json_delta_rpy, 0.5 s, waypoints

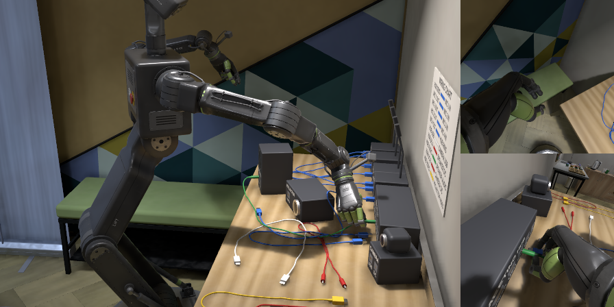R 544 -475 30, 35 -23 -91, -50 -87 3, 8, tips 18 30 106, 18 64 108, 6 43 74, -10 40 66, -21 39 59. L 420 393 294, 29 -46 -84, -60 -77 22, 20, tips 15 -29 124, 23 -64 125, 6 -64 125, -10 -40 66, -21 -39 59. Base. Camera -277 -1715 794, 29 89 -35, 95 -31 0

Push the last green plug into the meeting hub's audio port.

{"right": {"position": {"x": 6.7, "y": 7.0, "z": 0.2}, "rotation": {"roll": 0.0, "pitch": 0.1, "yaw": -1.5}, "grip": 0.06, "thumb": {"thumb_x": 1.0, "thumb_y": 2.0, "thumb_z": -1.0}, "index": {"index_x": 0.1, "index_y": 0.1, "index_z": 0.1}, "middle": {"middle_x": 0.0, "middle_y": 0.1, "middle_z": -0.4}, "ring": {"ring_x": 0.0, "ring_y": 0.0, "ring_z": 0.2}, "little": {"little_x": 0.2, "little_y": 0.1, "little_z": -0.8}}, "left": {"position": {"x": 0.0, "y": -0.1, "z": 0.0}, "rotation": {"roll": 0.1, "pitch": 0.0, "yaw": 0.0}, "index": {"index_x": 0.1, "index_y": -0.2, "index_z": 0.0}, "middle": {"middle_x": 0.0, "middle_y": -0.2, "middle_z": 0.1}, "ring": {"ring_x": 0.0, "ring_y": 0.0, "ring_z": 0.2}, "little": {"little_x": 0.5, "little_y": 0.0, "little_z": -0.7}}, "base": {"forward": 0.1, "left": -0.1, "turn_left": 0.0}}
